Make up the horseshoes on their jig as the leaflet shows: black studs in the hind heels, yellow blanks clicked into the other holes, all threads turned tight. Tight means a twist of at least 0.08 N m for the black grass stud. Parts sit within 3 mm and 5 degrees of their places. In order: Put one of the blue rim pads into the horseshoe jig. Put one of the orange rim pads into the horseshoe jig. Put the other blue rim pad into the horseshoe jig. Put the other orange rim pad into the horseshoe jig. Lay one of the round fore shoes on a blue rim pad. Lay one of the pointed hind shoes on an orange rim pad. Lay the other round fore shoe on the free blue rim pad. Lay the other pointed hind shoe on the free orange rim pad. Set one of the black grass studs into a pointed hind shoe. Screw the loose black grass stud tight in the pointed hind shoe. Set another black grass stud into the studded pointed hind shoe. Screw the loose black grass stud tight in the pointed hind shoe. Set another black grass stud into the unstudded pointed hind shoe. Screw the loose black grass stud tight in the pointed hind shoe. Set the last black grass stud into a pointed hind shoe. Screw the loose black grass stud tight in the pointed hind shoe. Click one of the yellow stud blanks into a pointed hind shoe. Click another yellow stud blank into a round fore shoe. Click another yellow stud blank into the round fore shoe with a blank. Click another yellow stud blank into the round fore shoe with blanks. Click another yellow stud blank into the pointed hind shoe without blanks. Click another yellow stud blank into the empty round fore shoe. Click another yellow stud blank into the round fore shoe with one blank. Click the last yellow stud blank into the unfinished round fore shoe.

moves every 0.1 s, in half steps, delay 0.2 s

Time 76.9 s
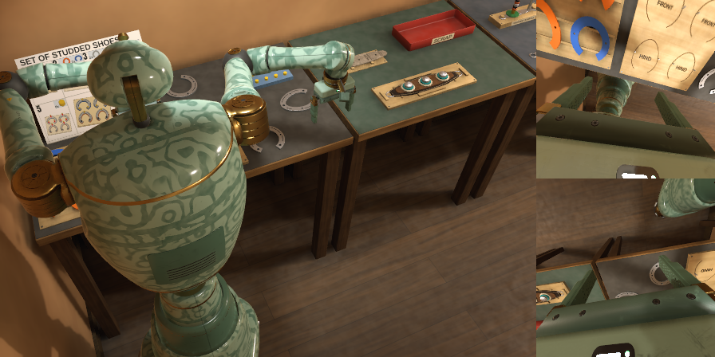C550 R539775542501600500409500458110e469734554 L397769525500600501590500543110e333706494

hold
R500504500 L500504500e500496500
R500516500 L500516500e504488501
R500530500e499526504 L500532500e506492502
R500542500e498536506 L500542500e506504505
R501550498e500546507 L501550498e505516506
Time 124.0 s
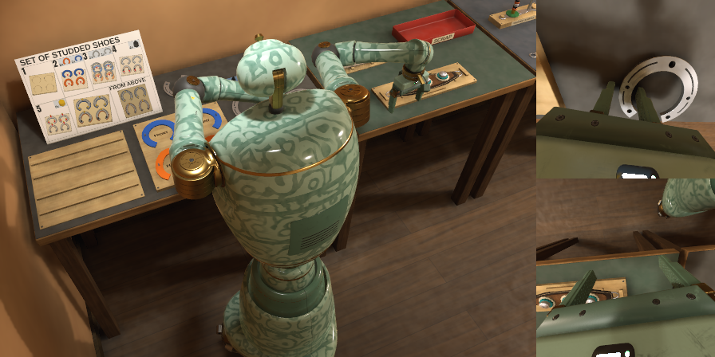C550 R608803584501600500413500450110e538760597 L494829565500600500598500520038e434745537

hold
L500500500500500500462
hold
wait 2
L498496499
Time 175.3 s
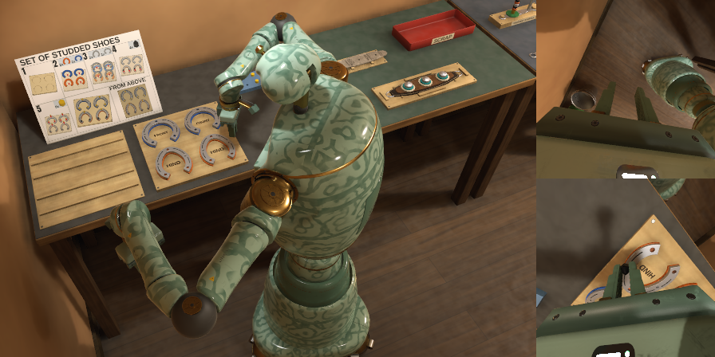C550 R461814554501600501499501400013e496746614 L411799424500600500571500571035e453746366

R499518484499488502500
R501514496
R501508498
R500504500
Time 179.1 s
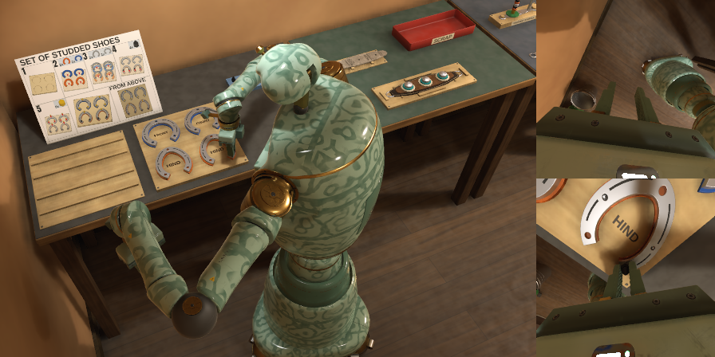C550 R460821548500600500540500592013e497772610 L411799424500600500571500571035e453746366

R503504500500616500500e502504501
R503504500500616500500e503504500
R503504500499616502500e503504500
R503504500499608502500e502502501
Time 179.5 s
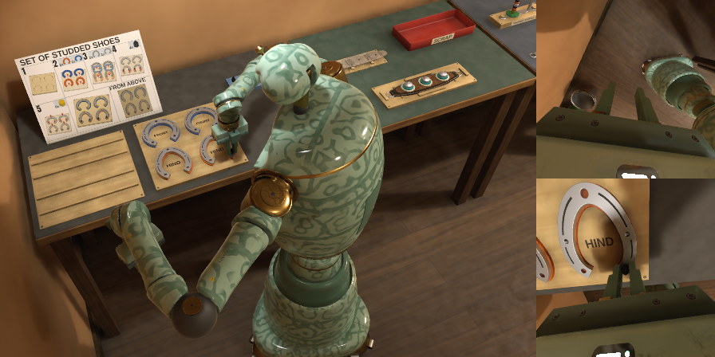C550 R460821548500600501596500529013e497772609 L411799425500600500571500571035e454746366

R503504500498568499500
R503504500498526499500
hold
hold
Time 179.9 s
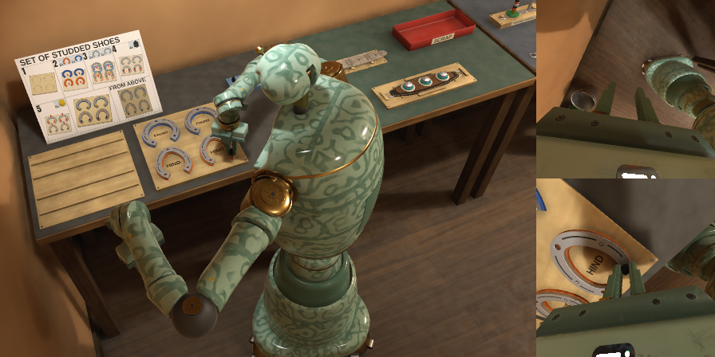C550 R460821548500600500595500468013e497772609 L411799425500600500571500571035e453746366

R503504500500500500510
hold
R500500500500492500500
R500498500500452500500
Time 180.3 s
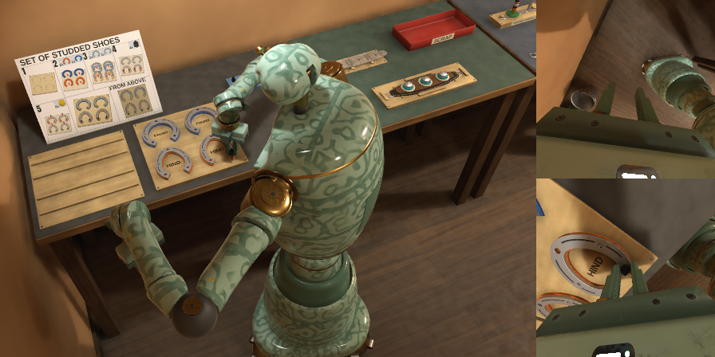C550 R460822547500600501594500467023e497773609 L411799425500600500571500571035e453746366

R500498500500408500500
R500498500500388500500
R500498500500384500500
R500498500500384500500
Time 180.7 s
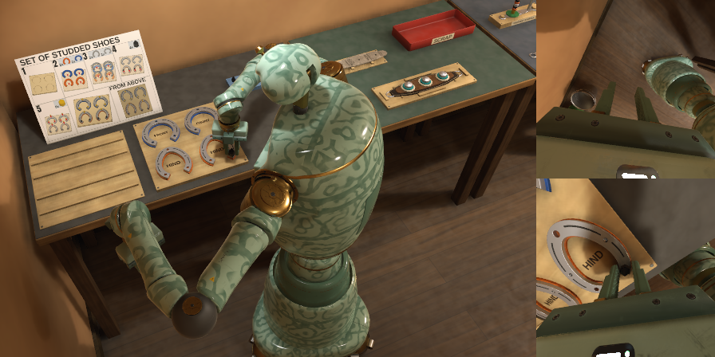C550 R460822547500600500599500512023e495767610 L411799425500600500571500571035e453746366

R500498500500384500500
R500498500500384500500
R501498498500384500500
R503498500500382500500
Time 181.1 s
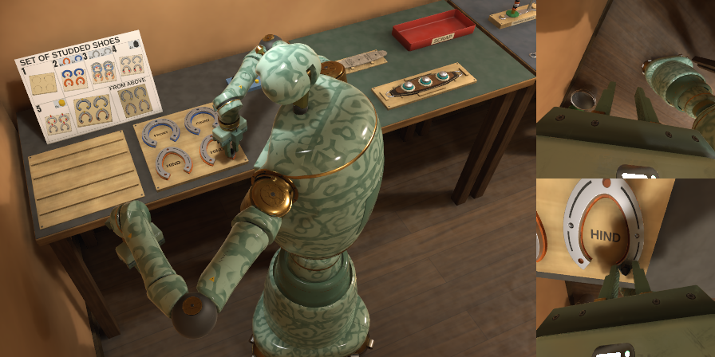C550 R460822548500600500555500584023e493759611 L411799425500600500571500571035e453746366

R502498501500382500500
R500498500502384501500
R500500500502384501500
R500500500500384500500
